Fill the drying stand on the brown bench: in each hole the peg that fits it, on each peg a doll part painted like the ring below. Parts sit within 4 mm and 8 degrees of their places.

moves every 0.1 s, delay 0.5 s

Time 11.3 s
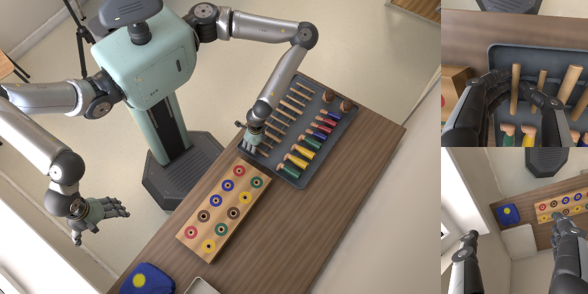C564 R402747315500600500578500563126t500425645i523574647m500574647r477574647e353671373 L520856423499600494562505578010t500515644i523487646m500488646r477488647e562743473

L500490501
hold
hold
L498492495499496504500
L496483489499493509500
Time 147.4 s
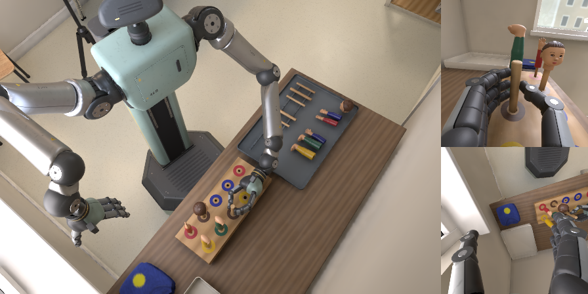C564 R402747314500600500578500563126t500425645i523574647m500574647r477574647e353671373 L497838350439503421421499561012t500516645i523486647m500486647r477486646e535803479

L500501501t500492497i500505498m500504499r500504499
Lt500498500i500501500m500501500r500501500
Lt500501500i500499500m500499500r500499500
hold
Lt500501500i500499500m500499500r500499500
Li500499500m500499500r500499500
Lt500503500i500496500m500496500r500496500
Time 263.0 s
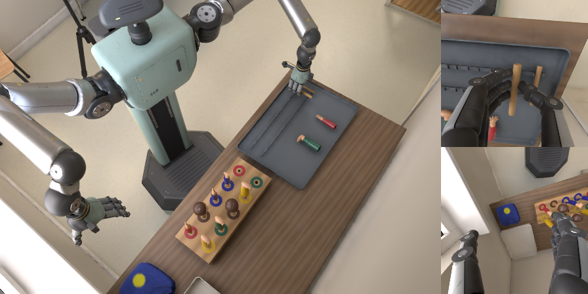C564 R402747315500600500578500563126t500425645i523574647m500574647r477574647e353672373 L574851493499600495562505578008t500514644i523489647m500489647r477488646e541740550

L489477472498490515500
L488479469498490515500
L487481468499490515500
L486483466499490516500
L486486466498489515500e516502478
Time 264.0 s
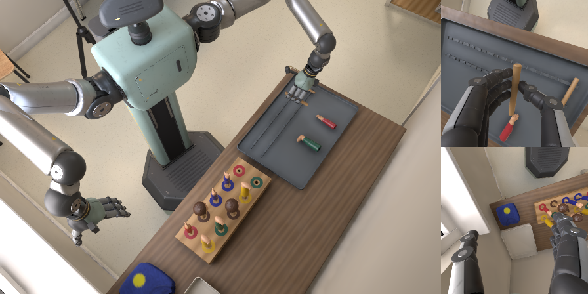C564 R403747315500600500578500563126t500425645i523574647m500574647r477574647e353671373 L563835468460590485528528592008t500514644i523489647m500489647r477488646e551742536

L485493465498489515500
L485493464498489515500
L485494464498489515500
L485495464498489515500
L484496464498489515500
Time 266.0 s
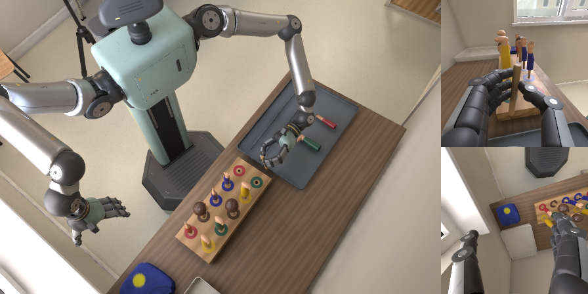C564 R402747315500600500578500563126t500425645i523574647m500574647r477574647e353671373 L527827391431513429430508571008t500514644i523490646m500489647r477488646e554774509

L497502498500499501500
L499500500500499501500
hold
hold
hold
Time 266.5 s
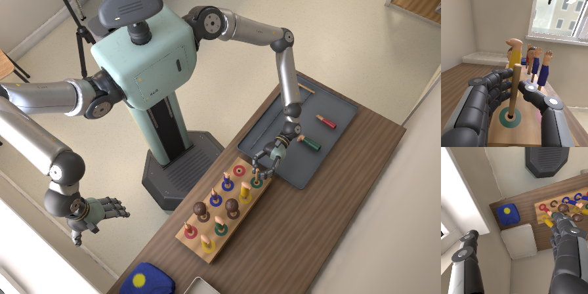C564 R402747315500600500578500563126t500425645i523574647m500574647r477574647e353671373 L521830382438502421421497561008t500514644i523490646m500489647r477488646e549785507

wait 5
L501501501r500507497
L502503501
L501504501
L500505501
L499504501
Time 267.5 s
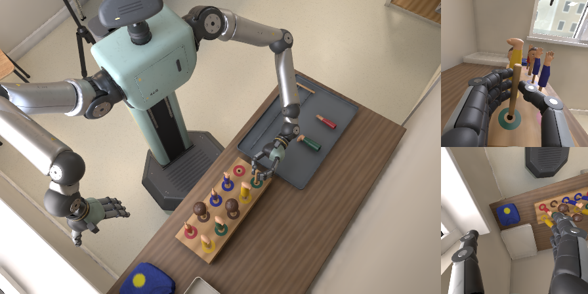C564 R402747315500600500578500563126t500425645i523574647m500574647r477574647e353671373 L521830382439502421421496561008t500514644i523490646m500489647r477488646e549786507

L499502501
L499501501
L499501501
L500502500
L500502501
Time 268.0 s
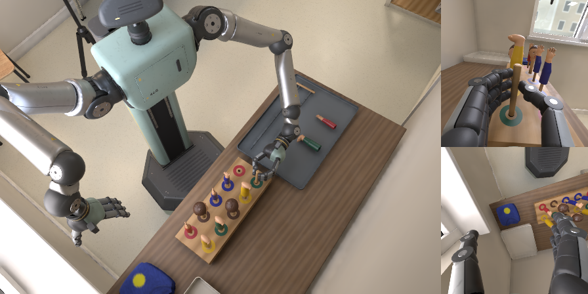C564 R402747315500600500578500563126t500425645i523574647m500574647r477574647e353671373 L522833382439502421421496561008t500514644i523490646m500489647r477488646e548787506

L499502501
L499503501
L499505501
L500505501
L500505501
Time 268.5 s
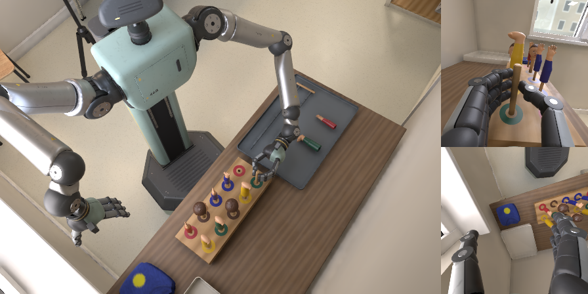C564 R402747315500600500578500563126t500425645i523574647m500574647r477574647e353671373 L522834382439502421421496561008t500514644i523490646m500489647r477488646e548787505

L500505501
L499505501
L499505501
L500505500
L500505500
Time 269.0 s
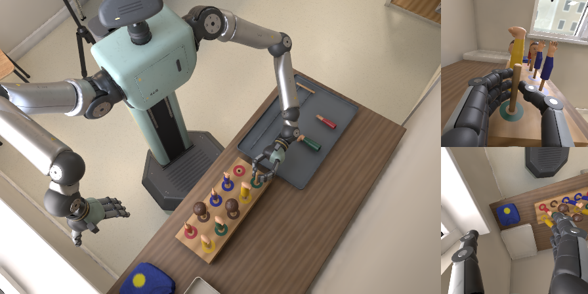C564 R402747315500600500578500563126t500425645i523574647m500574647r477574647e353671373 L522837382439501421421496561008t500514644i523490646m500489647r477488646e547788505

L499503501
hold
hold
hold
Lt500495498i500503499m500503499r500503499
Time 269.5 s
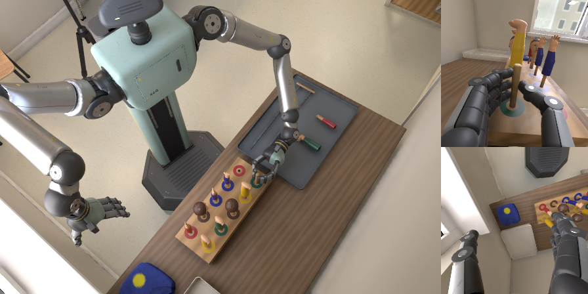C564 R402747315500600500578500563126t500425645i523574647m500574647r477574647e353671373 L522840382439501421421496561008t500514644i523490646m500489646r477488646e546790503

Lt500501500i500501500m500501500r500501500
Li500499500m500499500r500499500
Lm500499500
L500500501t500500499i500498500m500498500r500499500
Lt500501500r500499500
Lt500504500i500496500m500496500r500496500
hold
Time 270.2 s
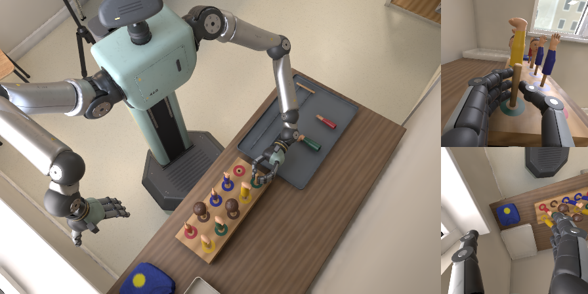C564 R402747315500600500578500563126t500425645i523574647m500574647r477574647e353671373 L522840382439501421421497561010t500516645i523489647m500488647r477488646e546790503

Lt500503500i500496500m500496500
Lt500501500i500496500
L501499503500501499500t500501500i500496500m500497500r500498500
L504499507500501498500t500501500r500498500
L509498514500503495500r500498500e509487503
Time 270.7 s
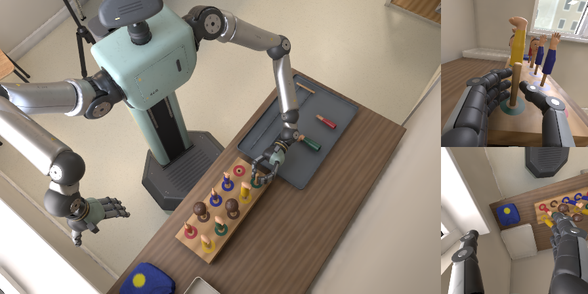C564 R402747315500600500578500563126t500425645i523574647m500574647r477574647e353671373 L522840382439502421421496561016t500519645i523486647m500485647r477484646e546790503

L512497520501506492500t500501500e514478503
L516496526501508488500
L517496532501510486500
L519495536502510485500i500501500m500501500
L519494537502510485500t500496499i500502499m500503499r500502499
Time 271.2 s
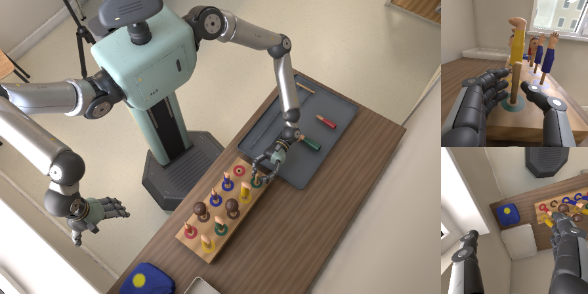C564 R402748314500600500578500563126t500425645i523574647m500574647r477574647e353671373 L524840385437504422422499563022t500520645i523481647m500481647r477481646e548787504

L518495537502511485500t500499500i500502500m500502500r500501500
L517496537502512485500t500498500
L518496537502511485500t500494498i500503499m500503499r500503499
L516496537502511485500t500499500i500501500m500501500r500501500
L516497537502511485500t500497499i500502499m500502499r500501499
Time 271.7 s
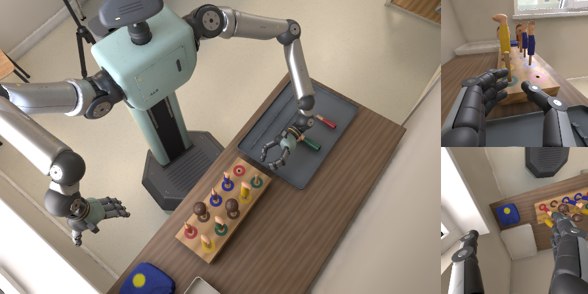C564 R402747315500600500578500563126t500425645i523574647m500574647r477574647e353671373 L535838404428525435437518576020t500520645i523482646m500482647r477481646e556770509

L516497537502511485500t500502501i500499501m500499501r500500501
L516498538502511484500m500499500e502476505
L515498537502511484500
L514499537503511485500
L515499538503512485500
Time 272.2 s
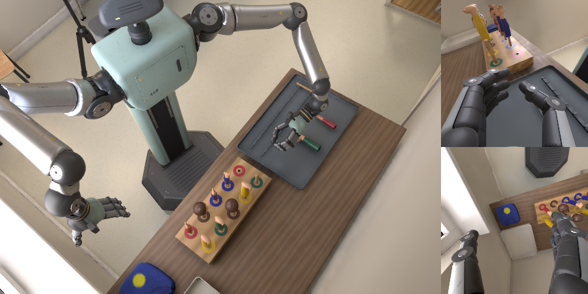C564 R403747315500600500578500563126t500425645i523574647m500574647r477574647e353671373 L545837424427547450460530587015t500517644i523484646m500484646r477483646e560756513

L515500537502512484500
L514500536502511484500
L513501537502511485500
L514501538502511485500
L514502538503511485500
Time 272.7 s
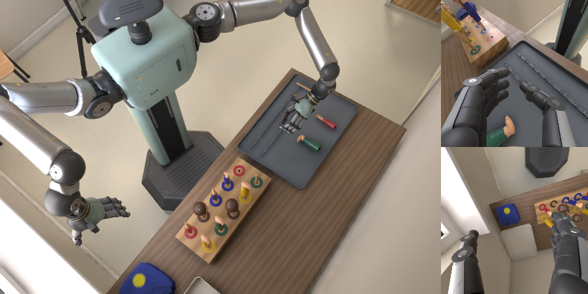C564 R403747315500600500578500563126t500425645i523574647m500574647r477574647e353671373 L555837444436568465488536593017t500518645i523483647m500483646r477483647e559745519

L514503538503510484500
L514503537502510484500
L514504537502511484500
L514505537502511485500
L513506537502510485500
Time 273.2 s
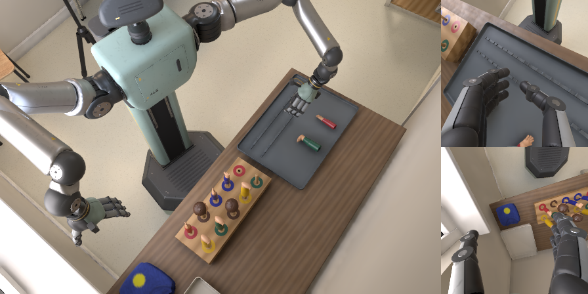C564 R403747315500600500578500563126t500425645i523574647m500574647r477574647e353671373 L563838462450584477514533593017t500518645i523483647m500483646r477483647e556742529

L513507536502510485500
L513508536502510484500
L512509534502510485500e478504522
L510510531502509486500e480505520
L508509523501507489500
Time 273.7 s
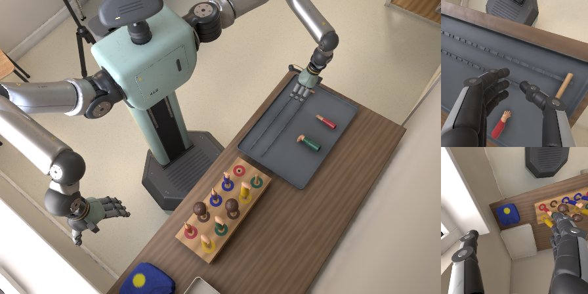C564 R403747315500600500578500563126t500425645i523574647m500574647r477574647e353671373 L572841483473595487540523589017t500518645i523483647m500483646r477483647e548741542

L505506516501505492500
L502505510501503495500
L501502505500502497500
hold
hold
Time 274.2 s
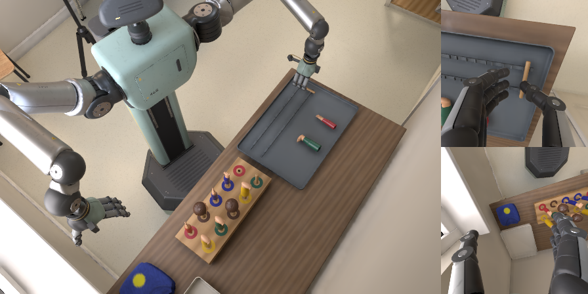C564 R403747315500600500578500563126t500425645i523574647m500574647r477574647e353671373 L580847501497600492559508580017t500518645i523483647m500483646r477483647e538743554

L499500500
hold
hold
hold
hold
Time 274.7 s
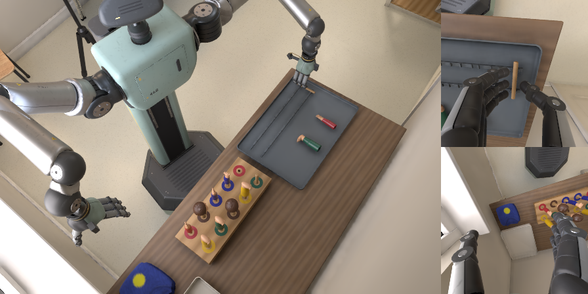C564 R403747315500600500578500563126t500425645i523574647m500574647r477574647e353671372 L581848503501600493562505578017t500518645i523483647m500483646r477483647e536743556

L498498500
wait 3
L499507500
L498514499
L498516499
L498515500
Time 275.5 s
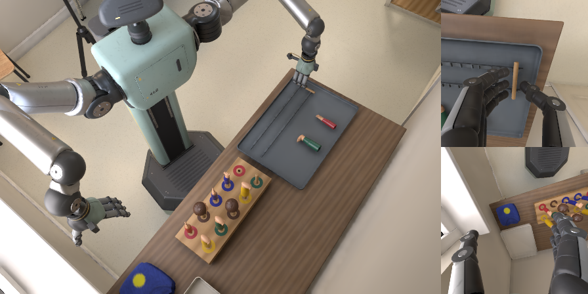C564 R403747315500600500578500563126t500425645i523574647m500574647r477574647e353671372 L581848502501600493562505578017t500518645i523483647m500483646r477483647e536743556

L499510501
L499505501
L499502501
hold
hold
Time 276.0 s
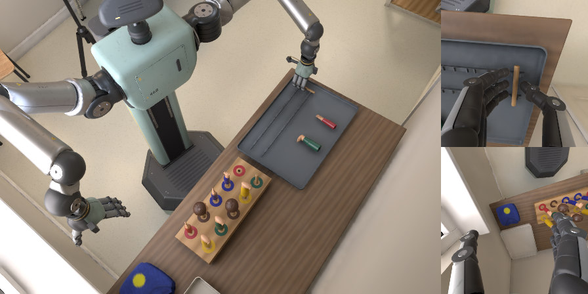C564 R403747315500600500578500563126t500425645i523574647m500574647r477574647e353671372 L581856502501600493562505578017t500518645i523483647m500483646r477483647e538743553

Lt500499500i500503500m500501500r500502500
Lt500496500i500506500m500504500r500505500
Lr500505500
Lt500496500i500506499m500504500r500505499
Lt500496500i500506499m500504500r500505499
Lt500496500i500506500m500504500r500505500
Lt500501500i500502500m500504500r500501500
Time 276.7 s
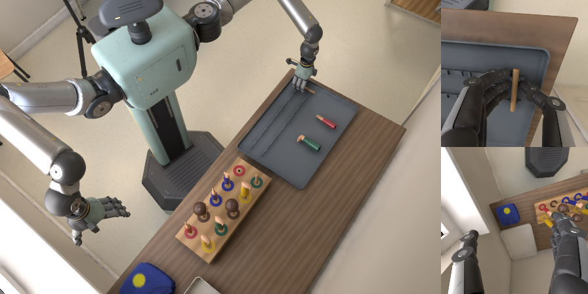C564 R403747315500600500578500563126t500425645i523574647m500574647r477574647e353671373 L581857502501600493562505578017t500518645i523484647m500484646r477484647e539743553

Lt500501500i500500499m500505500r500499500
Li500499499m500505500
Lt500495498i500504499m500501499r500503499
Lt500490497i500506499m500502499r500505499
Lt500487495i500508498m500504497r500507498
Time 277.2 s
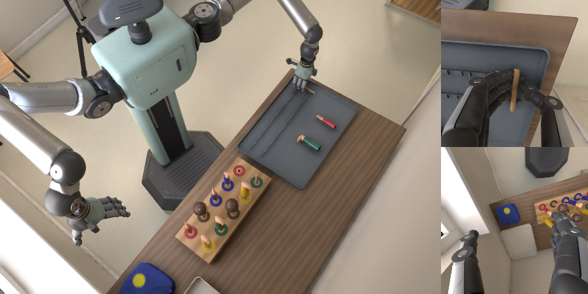C564 R403747315500600500578500563126t500425645i523574647m500574647r477574647e353671373 L581857502501600493562505578008t500514645i523490647m500489647r477489647e539743553

L499499500
L499496500t500490496m500505497
L499492500
L499487500m500505498
L499484500
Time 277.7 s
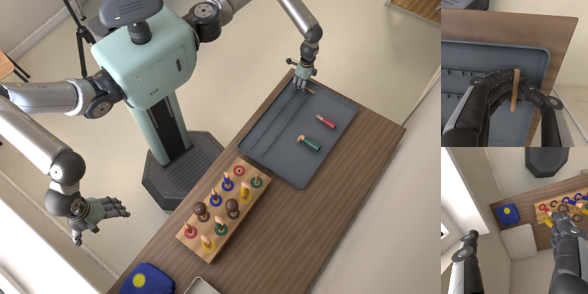C564 R403747315500600500578500563126t500425645i523574647m500574647r477574647e353671373 L581857502501600493562505578006t500514645i523491647m500490647r477490647e539743553

L499489500
L499496500
hold
hold
L495491495500497505500
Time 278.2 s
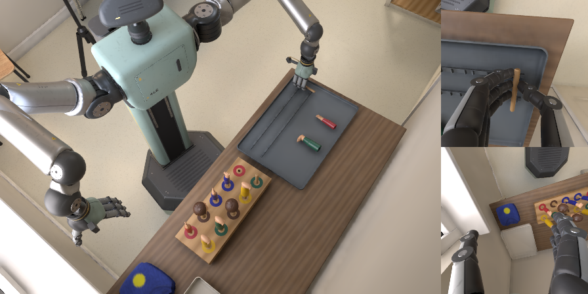C564 R403747315500600500578500563126t500425645i523574647m500574647r477574647e353671373 L581853502501600493562505578005t500514645i523492647m500491646r477490647e537742555

L491482488499493509500
L487477479498491512500
L482477473498490514500
L480479469499490515500
L479481467499490516500
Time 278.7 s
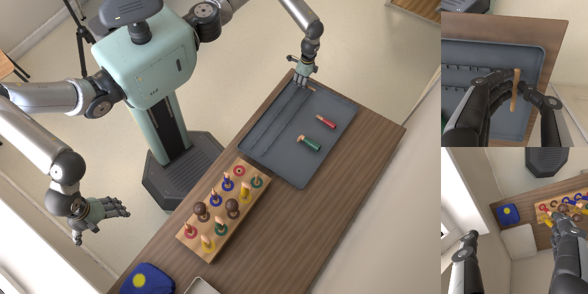C564 R403747315500600500578500563126t500425645i523574647m500574647r477574647e353671372 L580850502498600493560507579005t500514645i523492647m500490646r477490647e537742554

L478485468498489516500
L478487468498489515500
L477488467498489515500
L477489467498490515500
L477491466498490515500
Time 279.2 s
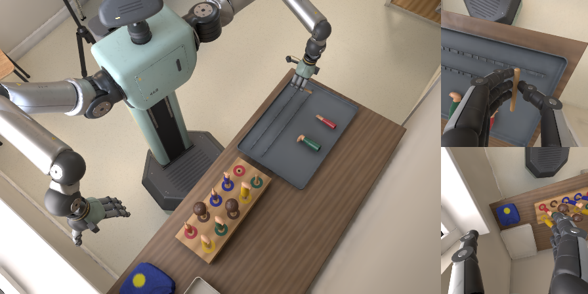C564 R403747315500600500578500563126t500425645i523574647m500574647r477574647e353671373 L570839487475596488541522589005t500514645i523492647m500490646r477490647e544742547

L476492465498489516500i500508496r500507497
L477492466498489516500
L477493466498489515500e507499488
L476494466497490515500e506499488
L476494466497489515500e507501491
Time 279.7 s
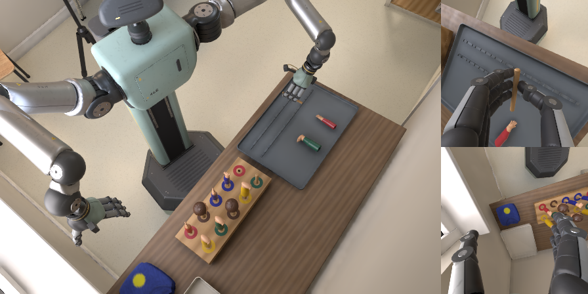C564 R403747315500600500578500563126t500425645i523574647m500574647r477574647e353671373 L558833470454587479517531593005t500514645i523492647m500490646r477490647e550741538

L476496467498489515500
L475496466498489515500
L476496466497489515500
L476497466497489515500
L476498466498489514500
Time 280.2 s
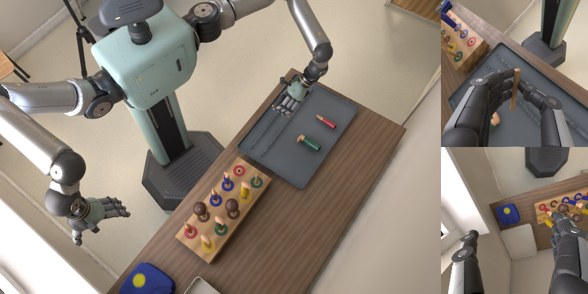C564 R403747315500600500578500563126t500425645i523574647m500574647r477574647e353671373 L544829450436568465486534593005t500514645i523492646m500491646r477490646e554741532

L476498466498488514500
L475499466497488515500
L475500466497489515500
L475501466498489515500e504519484
L476502465498488514500e503521483
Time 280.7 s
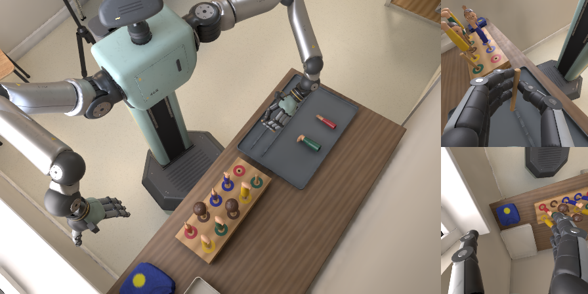C564 R403747315500600500578500563126t500425645i523574647m500574647r477574647e353671373 L530827430427547450459528587005t500514645i523492646m500491646r477490646e556746527

L475504465498487514500e502524481
L475506467498488514500
L478507471498489514500
L483507476498490512500i500507497m500504499
L487506483498492509500
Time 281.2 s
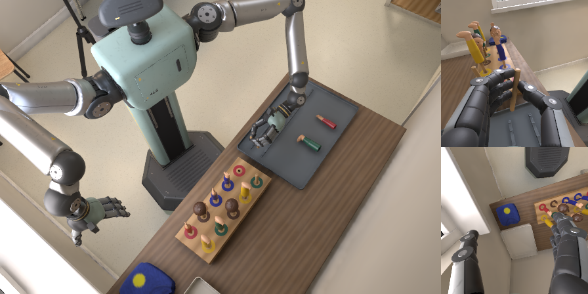C564 R403747315500600500578500563126t500425645i523574647m500574647r477574647e353671373 L516827411428526435437515576005t500514645i523492646m500491646r477490646e558755519

L491505489499494506500
L495503494499496503500
L497502497
hold
hold
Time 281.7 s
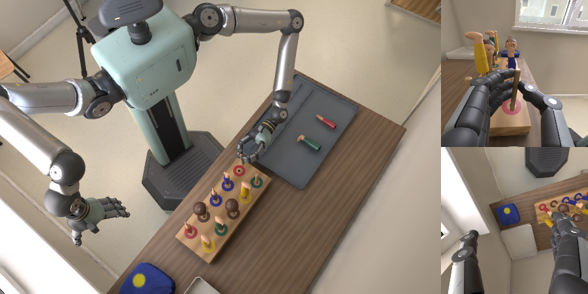C564 R402747315500600500578500563126t500425645i523574647m500574647r477574647e353671373 L506830398436509424423500564005t500514645i523492646m500491646r477490646e556769510

hold
hold
hold
L500500502
hold
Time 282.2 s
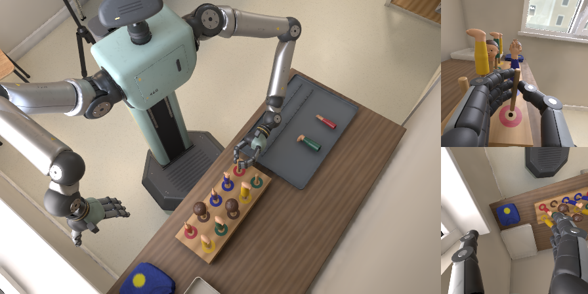C564 R402747315500600500578500563126t500425645i523574647m500574647r477574647e353671373 L504832395439506421421498561005t500514645i523492646m500491646r477490646e555772509

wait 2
L500501501
L501502502
L502503502
L502505502
L500505501
L499503501
L499501501
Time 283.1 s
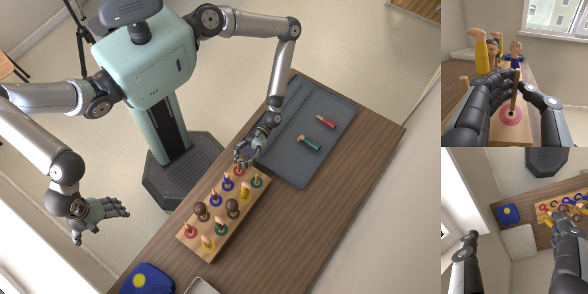C564 R402747315500600500578500563126t500425645i523574647m500574647r477574647e353671373 L504832395439506421421498561005t500514645i523492646m500491646r477490646e555772509

L500501501
L500501500
L499502500
L499502501
L500503501
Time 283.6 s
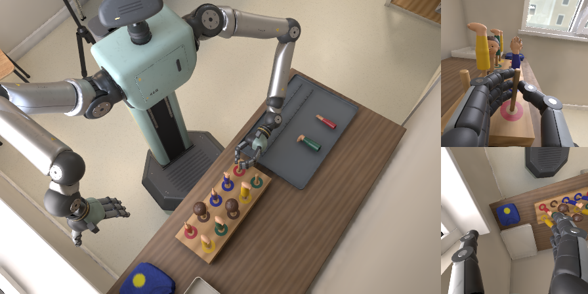C564 R402747315500600500578500563126t500425645i523574647m500574647r477574647e353671373 L505835396439506421421497561005t500514645i523492646m500491646r477490646e555773509

L500504501
L499505501
L499505501
L500505501
L500505501
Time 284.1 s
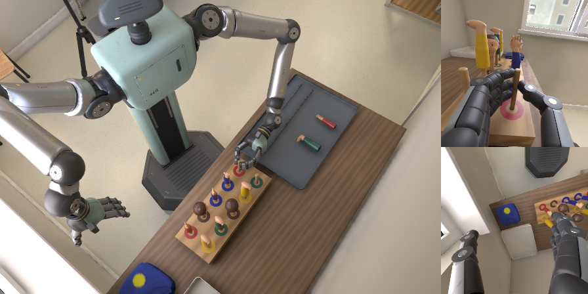C564 R402747315500600500578500563126t500425645i523574647m500574647r477574647e353671373 L505836396439506421421498561005t500514645i523492646m500491647r477490646e554774508

L500505501
L500505501e501502494
L499505501
L500504500
L500503501
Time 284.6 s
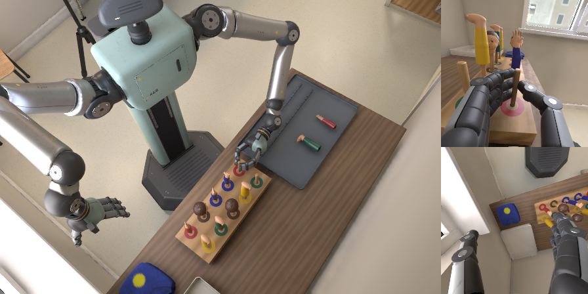C564 R402747315500600500578500563126t500425645i523574647m500574647r477574647e353671373 L505839396439506421421498561005t500514645i523492646m500491647r477490646e554776507

hold
hold
hold
Lt500493498i500505498m500503499r500506498
Lt500498499i500502499m500501499r500502499
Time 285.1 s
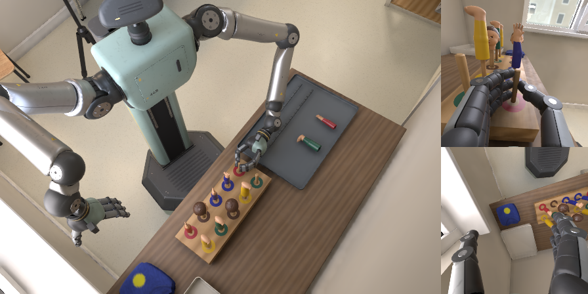C564 R402747314500600500578500563126t500425645i523574647m500574647r477574647e353671373 L505842395439505421421498561005t500514645i523492646m500491647r477490646e554777505

Lt500501500i500499500m500499500r500499500
hold
L499500501i500499500m500499500r500499500
Lt500501500i500499500m500499500r500499500
Lt500503500i500497500m500497500r500497500
Lt500505499i500496500m500496500r500496500
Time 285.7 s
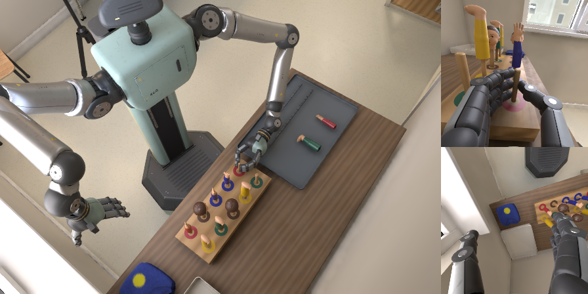C564 R402747315500600500578500563126t500425645i523574647m500574647r477574647e353671373 L505842396439505421421498561008t500515645i523491647m500490647r477489647e554778505

Lt500503500i500496500m500495500r500496500
Lt500501500i500495500r500497500
L500499501m500497500r500498500
L502499504500501499500t500503500i500494500m500495500r500495500
L504499507500502498500t500506500i500492500m500492500r500492500
L508497511501504494500t500510500i500489500m500490500r500489500
L511496513501507489500t500509500i500491500m500491500r500491500
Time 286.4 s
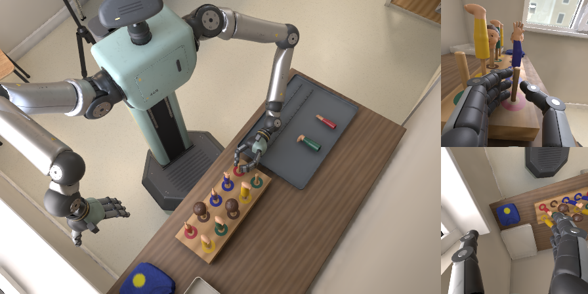C564 R402747315500600500578500563126t500425645i523574647m500574647r477574647e353671373 L505842396439506421421498561016t500519645i523487647m500485647r477485647e554778505

L515494515501509487500
L518494517502510486500
L521492517502511484500
L520491516502511485500
L522491515502511485500
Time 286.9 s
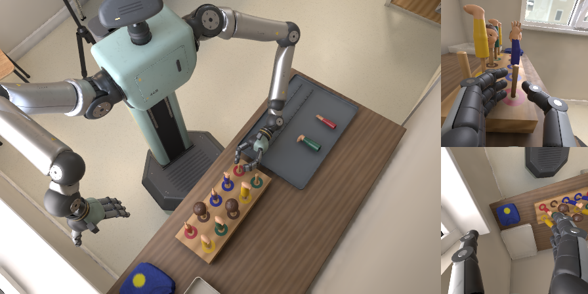C564 R402747315500600500578500563126t500425645i523574647m500574647r477574647e353671373 L508841399436510424423502564031t500525645i523476647m500476647r477476647e556772507

L523492514502511484500e506473498
L523492512502510484500e506474495
L524492511502510485500
L523493510502511485500
L524493509502511484500
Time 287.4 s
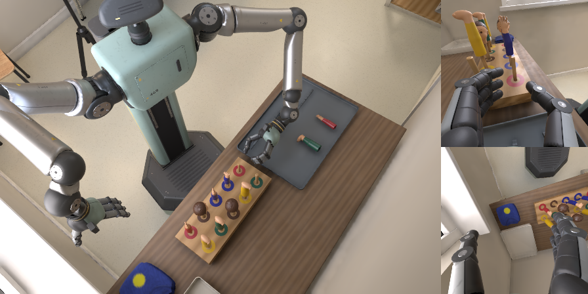C564 R402747315500600500578500563126t500425645i523574647m500574647r477574647e353671373 L518838407429531437440520577040t500530645i523472647m500472647r477472647e560757510

L524494509502511484500
L525494509502511485500e504485489
L525496508503511485500e503489487
L525497507503511484500e503489486
L524497506502510484500e502489488
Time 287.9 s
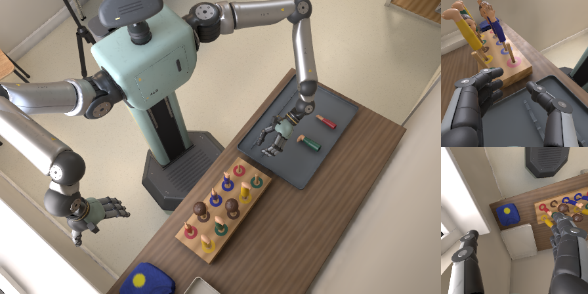C564 R402747315500600500578500563126t500425645i523574647m500574647r477574647e353671373 L532835413430552451463532587040t500530645i523472647m500472647r477472647e562745508

L525498507502510485500e502491488
L525500507502511485500e502492486
L524502506502511485500e503494487
L524502506502510485500
L525503507502510484500
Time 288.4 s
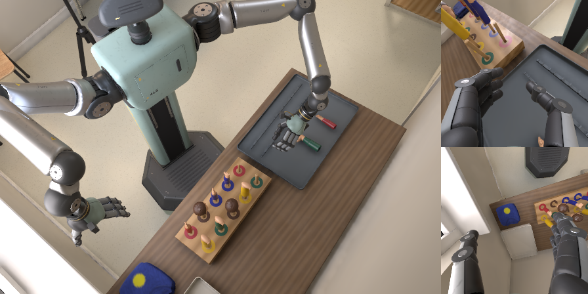C564 R403747315500600500578500563126t500425645i523574647m500574647r477574647e353671373 L547833418442575467494536593040t500530645i523472647m500472647r477472647e563738504

L524505507502510484500
L523506506502510484500e501499492
L522508506502510485500e501503493
L521510507502510485500
L521512507502510484500
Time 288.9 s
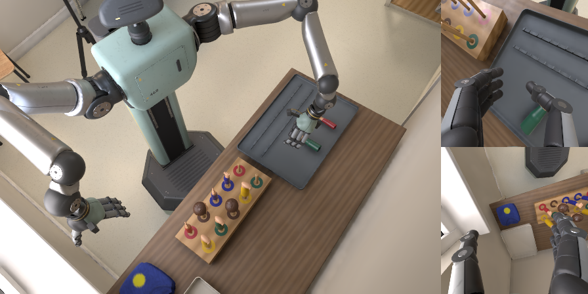C564 R403747315500600500578500563126t500425645i523574647m500574647r477574647e353671373 L562835421460589479522531592040t500530645i523472647m500472647r477472647e563734499

L519513506502510484500e500506494
L515514505502510486500e501507496
L512514505501509488500e501505498
L508511504501506491500e501504498
L505508503501504493500
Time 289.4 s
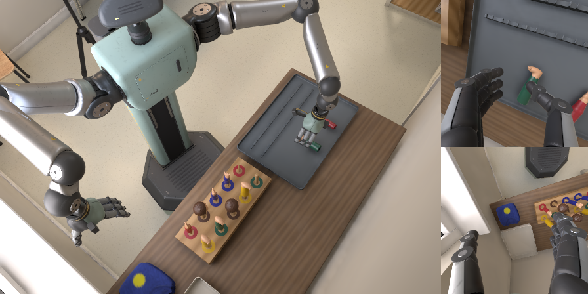C564 R403747315500600500578500563126t500425645i523574647m500574647r477574647e353671373 L574839424482597487545520587040t500530645i523472647m500472647r477472647e564733496

L502504502
L500501501500501498500
hold
hold
hold
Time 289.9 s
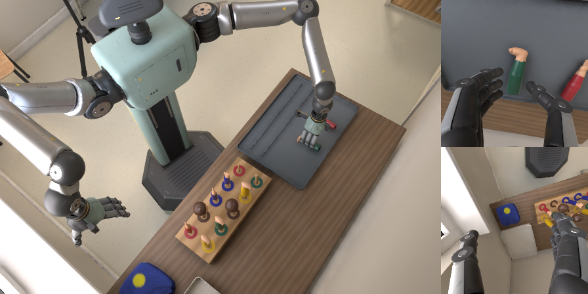C564 R402747315500600500578500563126t500425645i523574647m500574647r477574647e352671373 L582846426502599490560507579040t500530645i523472647m500472647r477472647e564736495

hold
L501503497500502500500
L503506494500504500500
L503508494500504500500
L502509497500503500500
L500512499500502500500
